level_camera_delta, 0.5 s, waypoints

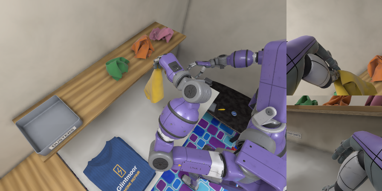R 364 843 756, -56 74 -37, -81 -42 40, 60, tips 15 9 124, 21 84 125, 4 84 125, -13 85 122. L 78 459 457, -32 75 58, 37 67 -65, 0, tips 17 -50 121, 22 -60 126, 5 -45 120, -12 -50 122. Base. Camera 1826, 0 83 56, 100 0 0

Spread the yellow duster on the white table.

R500500500500500500501t500500500i500500500m500500500r500500500 L500500500t504471481i498529486m500503498r500500500 B500500500
